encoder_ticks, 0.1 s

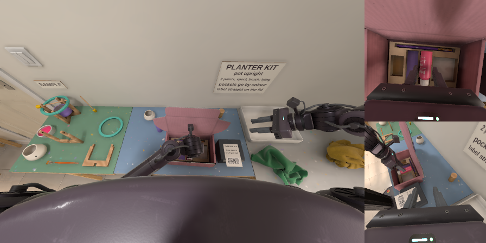R joints 23 112 -50 123 -22 34 56, 384 -312 227, 28 65 -71, 92 -40 0, 40. L joints 5 12 -54 111 -25 -95 76, 339 -43 60, 29 -2 -96, -7 -100 0, 37. Torso joints 769. Base. Head 0 58. Camera 122 -3 685, 53 0 -85, 0 -100 0
2312,3326,1476,3443,1796,2440,2688,40,2108,2179,1437,3315,1759,971,2913,37,769,0,0,2048,2049,2709

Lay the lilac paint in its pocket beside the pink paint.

2313,3327,1476,3444,1796,2440,2688,40,2076,2164,1485,3378,1701,936,2871,37,769,0,0,2048,2048,2709
